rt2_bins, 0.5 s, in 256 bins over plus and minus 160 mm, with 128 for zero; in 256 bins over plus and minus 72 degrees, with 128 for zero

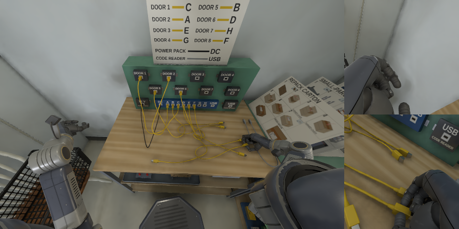R 363 -501 3, 13 33 -93, 97 15 19, 4, tips 17 33 106, 18 60 107, 6 44 74, -10 40 66, -21 39 60. L 510 350 222, 79 -31 -52, -38 -93 -3, 15, tips 17 -26 107, 17 -68 108, 7 -44 74, -10 -40 66, -21 -39 59. Base. Head -9 48. Camera 109 -13 648, 66 -11 -74, -16 -99 0

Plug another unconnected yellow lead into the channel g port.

0 128 128 128 128 128 128 255 131 143 118 132 115 118 128 128 126 128 128 126 128 128 126 128 128 128 128 128 128 215 128 128 128 128 128 128 128 128 128 128 128 128 128 128 128 128 128 128 128 128
